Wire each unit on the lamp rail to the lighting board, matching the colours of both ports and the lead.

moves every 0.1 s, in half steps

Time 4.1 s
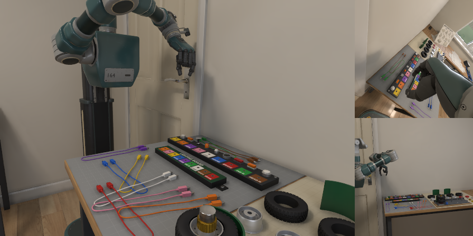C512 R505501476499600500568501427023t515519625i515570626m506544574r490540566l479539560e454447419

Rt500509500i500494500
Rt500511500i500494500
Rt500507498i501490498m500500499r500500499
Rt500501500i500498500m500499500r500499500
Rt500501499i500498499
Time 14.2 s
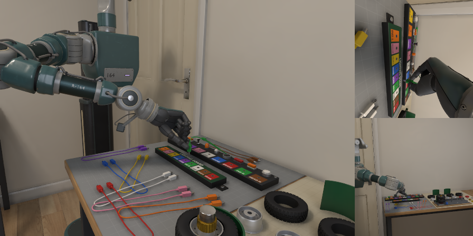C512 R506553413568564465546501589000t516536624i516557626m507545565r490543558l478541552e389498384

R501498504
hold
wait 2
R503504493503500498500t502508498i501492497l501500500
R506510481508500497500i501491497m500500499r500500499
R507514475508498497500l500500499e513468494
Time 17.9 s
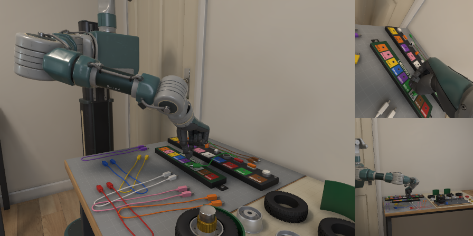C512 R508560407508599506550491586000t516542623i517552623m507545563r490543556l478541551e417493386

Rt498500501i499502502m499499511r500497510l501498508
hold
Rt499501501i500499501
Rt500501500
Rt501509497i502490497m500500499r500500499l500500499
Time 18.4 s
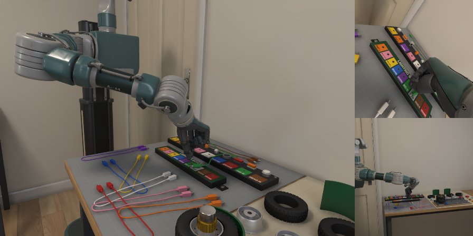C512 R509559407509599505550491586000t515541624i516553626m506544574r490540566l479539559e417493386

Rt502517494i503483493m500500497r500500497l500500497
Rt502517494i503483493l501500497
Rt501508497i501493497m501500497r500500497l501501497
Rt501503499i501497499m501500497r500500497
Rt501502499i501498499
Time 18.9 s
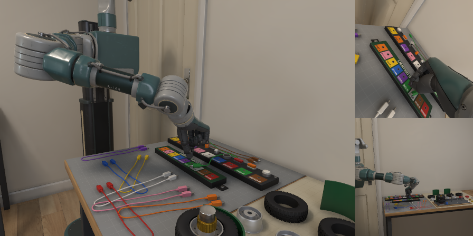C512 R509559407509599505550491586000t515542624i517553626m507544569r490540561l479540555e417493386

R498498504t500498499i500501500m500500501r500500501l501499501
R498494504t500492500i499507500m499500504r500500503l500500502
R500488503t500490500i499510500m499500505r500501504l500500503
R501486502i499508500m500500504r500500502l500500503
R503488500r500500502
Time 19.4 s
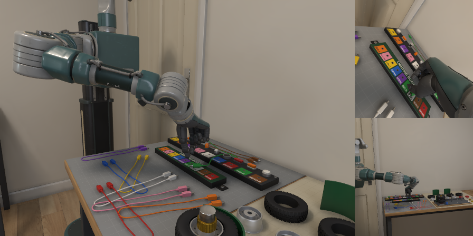C512 R508557407509599505550491586006t515532624i516562625m506544574r490540565l479540558e416492386

R504492499
R506498498l500499501
R506502498
hold
hold
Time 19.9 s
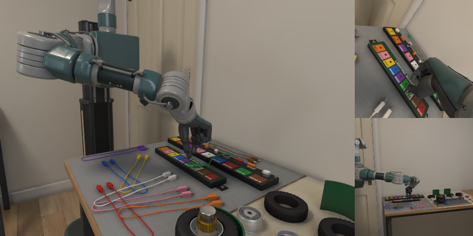C512 R510557406509599505550491586007t515531624i516562625m506544574r490540566l479539560e418492386

R500498503t500501500
hold
hold
R495486506t500499500
R488470511498500501500i499501500
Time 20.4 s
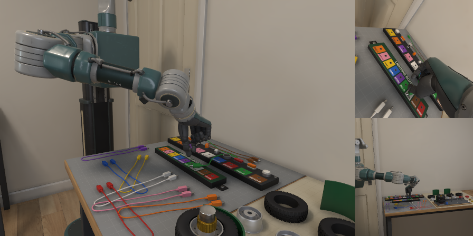C512 R509555406509599505551491586007t515531624i516562625m506544575r490540566l479539560e417492386

R482458513496504498500
R482456513494508495500i500501500e463466489
R484456512488516489500
R488458514484522484500
R494462512482524481500
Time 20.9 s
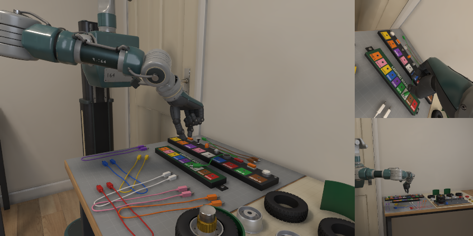C512 R505544409518598494561494579008t515531624i516563625m506544575r490540566l479539560e406482383

R500466510481524479500
R507474510479526481500
R510482510479526483500e493442505
R508492511480522485500e505448507
R509500513480520485500e511476505
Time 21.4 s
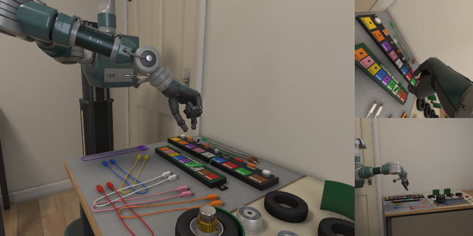C512 R507539410529591470576497565008t515531624i516563625m506544575r490540566l479539560e402469384

R509502513478522486500e509516499
R512502511475524486500t500501500e508544494
R514502510474526484500e517550496
R514502510472526485500e526552499
R511502509472524488500e537544504
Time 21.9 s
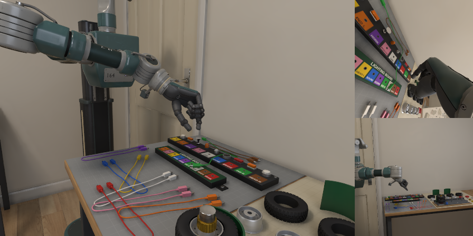C512 R510539411530577444588499547007t515532624i516563625m506544575r490540566l479539560e407478384

R509502509472524488500
R507502507474526491500
R506502505479530495500
R507498503489532498500
R507500500497536500500
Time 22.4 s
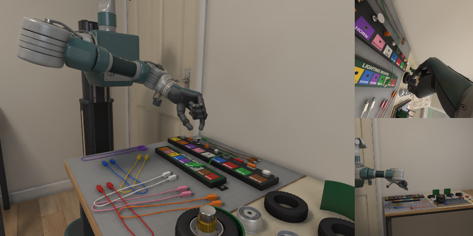C512 R512539411517565426597500522007t515532624i516563625m506544575r490540566l479539560e420486387

R509500496501538502500e551508518
R509500496503538500500e550502519
R511496495503538500500
R511496492503538500500
R511500492503536500500
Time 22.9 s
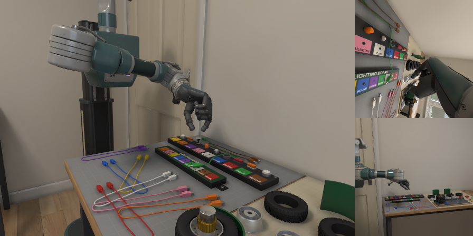C512 R514539409490568427599501487007t515532624i516563625m506544575r490540566l479539560e433488392

R511500492502536499500
R510498490502538499500
R510498490503538500500
R509498491502538499500
R509498491502538499500e536508526
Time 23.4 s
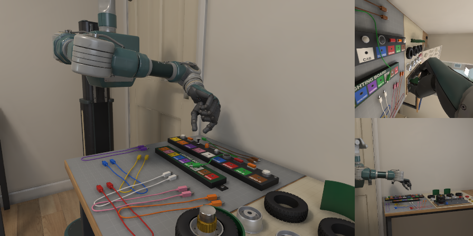C512 R515539406466569437588501453007t515532624i516563625m506544575r490540566l479539560e443492399

R510498490502536499500e537504528
R510498490502536499500e534504527
R509498489500536497500
R509498489502538496500
R509498489502538496500
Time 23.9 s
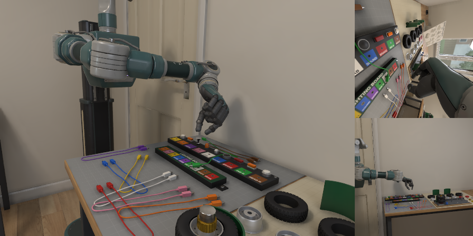C512 R517539403448572454567501425007t515532624i516563625m506544575r490540566l479539560e452493406

R508500490502536499500e531500530
R506504488500536497500e531496530
R506512488500538497500e527496532
R506530488500538497500e529508538
R506546488500536497500
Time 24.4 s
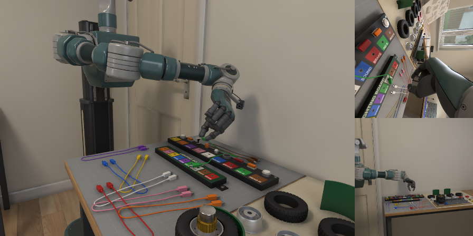C512 R519544400437573476537501407007t515532624i516563625m506544575r490540566l479539560e460494414

R503556490500536497500
R503558493499536496500
R501548494499532496500
R499530498500524497500
R497514500499514498500
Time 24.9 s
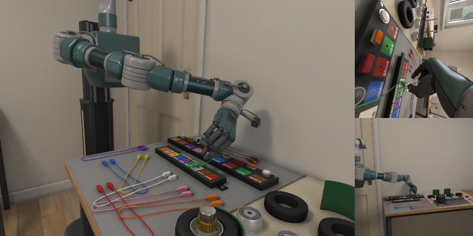C512 R520556399434575495509501400007t515532624i516563625m506544575r490540566l479539560e467501427

R498504501499504498500
hold
hold
hold
hold
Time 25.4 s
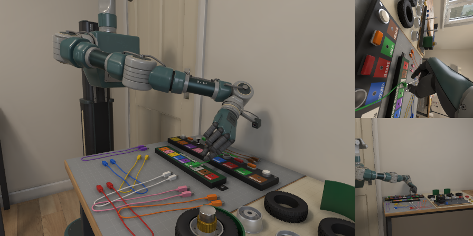C512 R520556399435575495509500400007t515532624i516563625m506544575r490540566l479539560e467501429

R497498500
hold
R497498500
hold
hold
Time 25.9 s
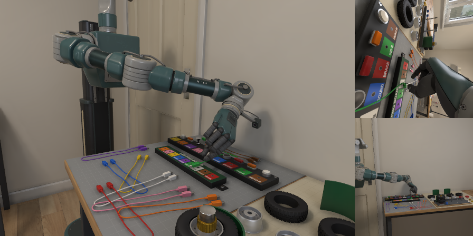C512 R520556398435575495509500400007t515532624i516563625m506544575r490540566l479539560e467501428

hold
hold
hold
hold
hold
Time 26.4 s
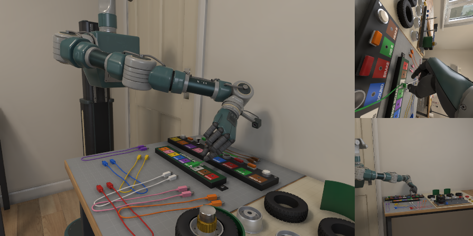C512 R520556398435575495509500400007t515532624i516563625m506544575r490540566l479539560e467501428

hold
hold
hold
hold
hold
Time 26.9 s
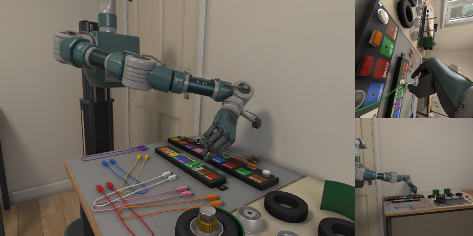C512 R520556398435575495509500400007t515532624i516563625m506544575r490540566l479539560e467501428

R491498509501494494500
R485498513500488490500
R476504512502486489500
R476510512502486489500
R481516508
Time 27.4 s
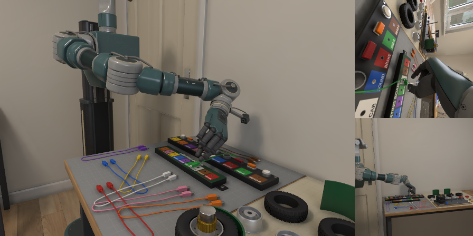C512 R516558401442581489519500402007t515532624i516563625m506544575r490540566l479539560e459503416

R488520504
R493520500
R496518501
R497514502
R500510503500498500500
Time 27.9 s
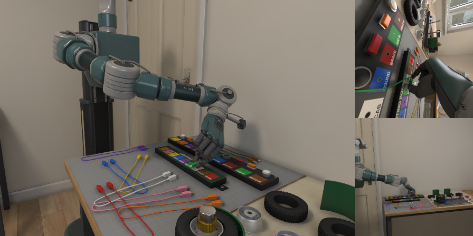C512 R514563401442581489519500402007t515532624i516563625m506544575r490540566l479539560e457506415

hold
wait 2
Rt500503500i500496500
hold
Rt500503500i500496500
Rt500503500i500496500
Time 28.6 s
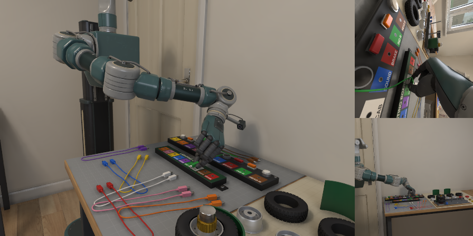C512 R514563401442581489520500402002t515534624i516560625m506544575r490540566l479539560e457507415

Ri501496500
Rt500503500
Rt500502499i500497499m500500499
Rt501507498i501493497m500500497r500500497l500501498
Ri501491497l501500497
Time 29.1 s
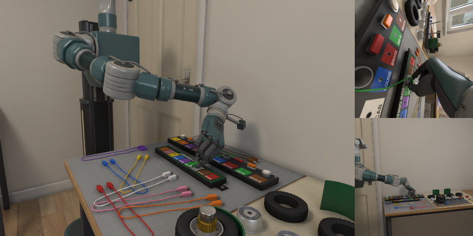C512 R514563401442581489520500402000t515536624i516557625m506544573r490540565l479539559e457507415

Rt501508497m500500497r500500497l501501497
Rm500500497r500500497l501501497
Rt501508498m500500497r500500497
Rm500500497r500500497l500500498
R500488503t501512497i502488496m500500497r500500497l500500498
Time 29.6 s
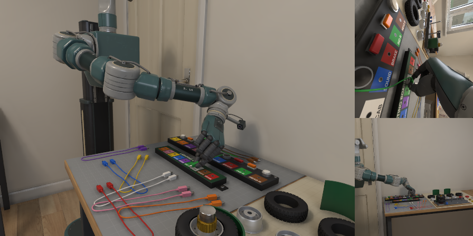C512 R514563401442581489520500402000t515536624i516556625m507544568r490540560l479540555e457507415

R500468503t501513496i502487495m500500497l500500498e500478493
R498450501501498494500t501513495i502486495m500500497r500501498l500501498e494460477
R496440501502492486500m500500497l500501498e478448459
R493442500505488479500m500500497r500501498e464450449
R491446501508484473500m500501498r499501499l500501499e452464446
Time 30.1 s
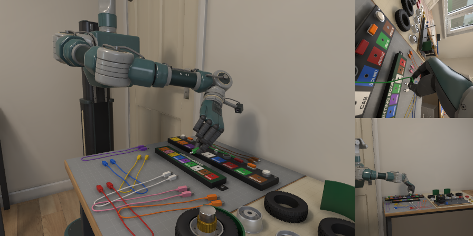C512 R514551401451586487525500403000t515536624i516556626m507544564r490541557l478541551e452496407

R491460501511482470500r499501499e440482447
R492474499511482470500r500502499e437494452
R492488499511482470500
R493494500513482469500
R493496500514482471500
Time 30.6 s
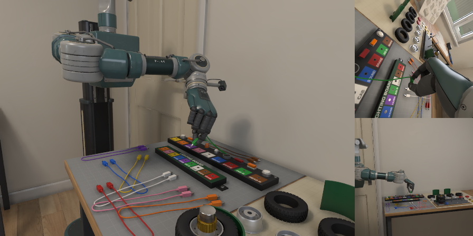C512 R513545400479597491542501409000t515536624i516556626m507545563r490543556l478542551e436495395

R492498499514482471500
R492500499516482471500
R492500499516482471500
R493498497516482471500
R493498497518482473500e430512483
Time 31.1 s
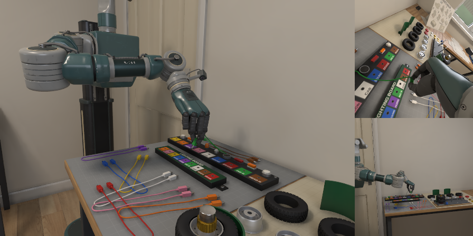C512 R512545400506600504557500418000t515536624i516556626m507545563r490543556l478542551e417500388

R493500497519482475500
R493500497519482475500
R492502496522482475500
R494502495522482475500
R495504496523482477500
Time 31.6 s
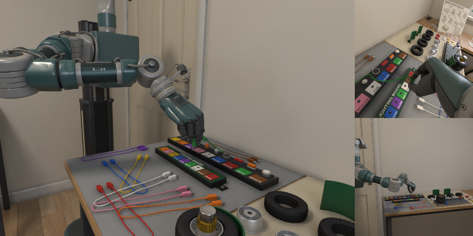C512 R511545399526593525570500428000t515536624i516556626m507545563r490543556l478542551e400504386

R495506496523482477500
R497512495526482477500
R497520495526482477500
R498524497525482480500
R498526497525482480500
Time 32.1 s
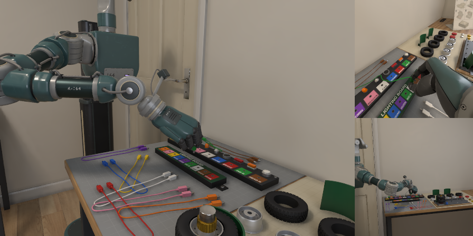C512 R510549398537578551581500441000t515536624i516556626m507545563r490543556l478542551e390509387

R499522496523484484500e493520507
R500514497518488487500t502513496i502487495e500520507
R501506502511492492500e502518506
hold
R500500503502500499500
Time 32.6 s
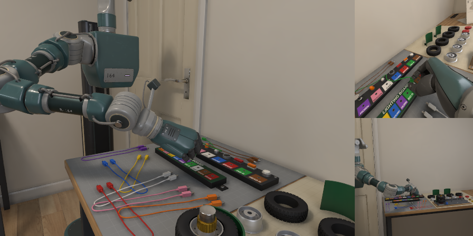C512 R510552398539566564586499449000t515536624i516556625m507545563r490543556l478542551e389513388

R500498503
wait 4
R501500504
hold
hold
R501498504
hold
R502500506497500500500t503516494i503485494
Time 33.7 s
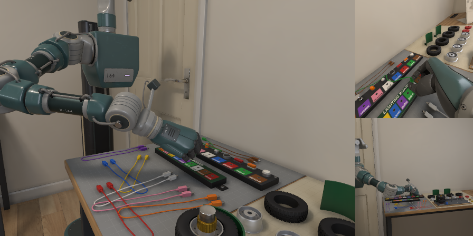C512 R510552398539566565586499448000t515536624i516556625m507545563r490543556l478542551e389513389

R501506522486500505500t503518493i503483493
R498512538475500513500t502519493i503482493
R498516543467498516500
R499518537469500515500
R501518522481500508500
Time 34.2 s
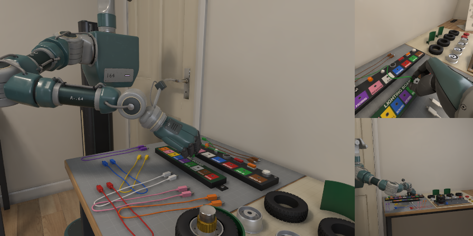C512 R510556405532581549586497449000t515537624i516556626m507545563r490543556l478542551e391509387

R500516507
R500516503498500501500
R500510503
R501508504e502496499
R500506503
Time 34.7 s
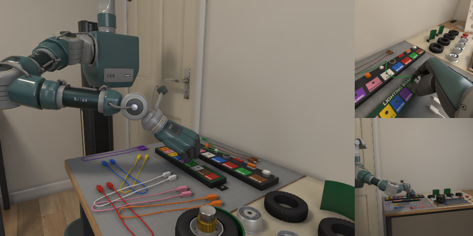C512 R510560406531583547586496450000t516537624i516556626m507545563r490543556l478542551e392510387

R500508503
hold
R500508503
hold
hold
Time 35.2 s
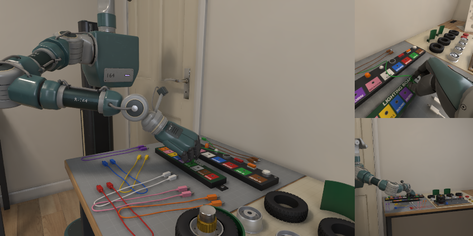C512 R510560406531583547586496450000t516537624i516556626m507545563r490543556l478542551e392509387

R497508502
hold
hold
R497510502t501521492i504477490
R495512503t502527488i506471485
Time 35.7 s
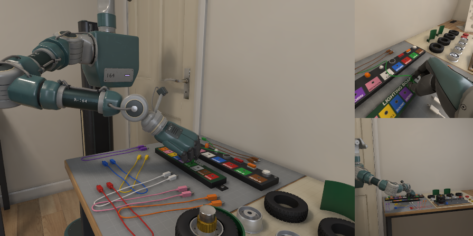C512 R510560406531583547586496450000t517537624i516556626m507545563r490543556l478542551e392510387

R495516503t502528487i506470484
R495518503
R495522503
R493524505
hold
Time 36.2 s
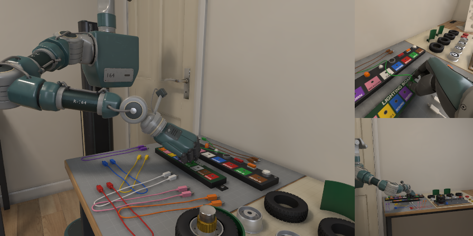C512 R510561406532582547586495449000t517538624i516556626m507545563r490543556l478542551e392510387

R494520502
R494514502
R496508505
R497506507500500503500
hold
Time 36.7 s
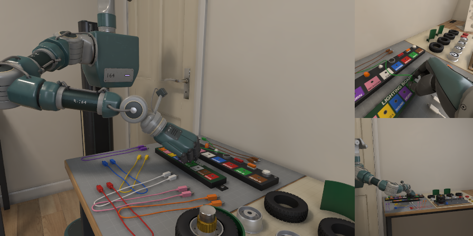C512 R510561405532583547586496449000t517538624i516556626m507545563r490543556l478542551e392510387

R496508505
Rt500527487
Rt500528486i506468482
R495512506t501529486i507467482
R493516507
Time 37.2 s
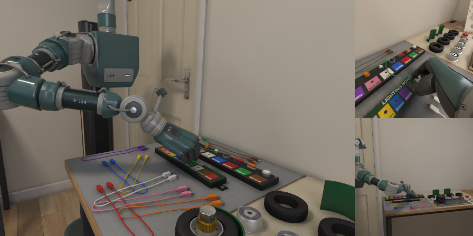C512 R510561406532583546586495449000t517538623i516556626m507545563r490543556l478542551e391510387

R493520507
R496524508500500503500
R495524506
R492524506
Rt503530485
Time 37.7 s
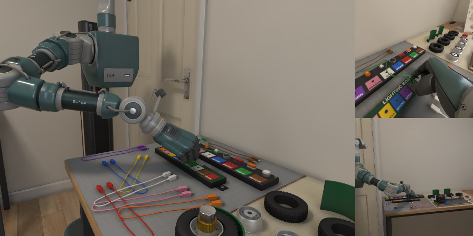C512 R509561406533582546586494449000t517538624i516556626m507545563r490543556l478542551e391511388

R491524501
hold
R493524500
hold
R496522505
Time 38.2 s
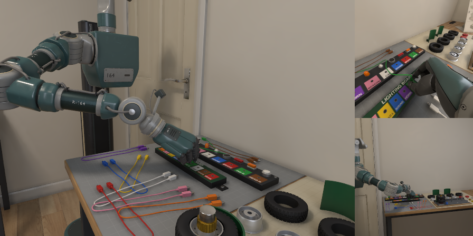C512 R509561405533582546586494449000t518538623i516556626m507545563r490543556l478542551e391511388

R497512507
R497504507
R497504507
hold
hold
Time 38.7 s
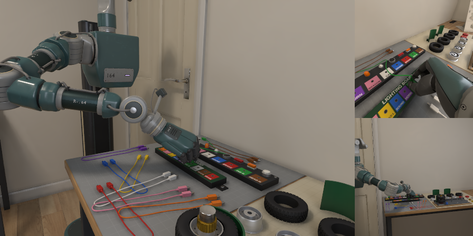C512 R509561406532583546586495449000t517538623i516556626m507545563r490543556l478542551e391510387

R500498503500500500500
hold
hold
hold
Rt503528487i506470484
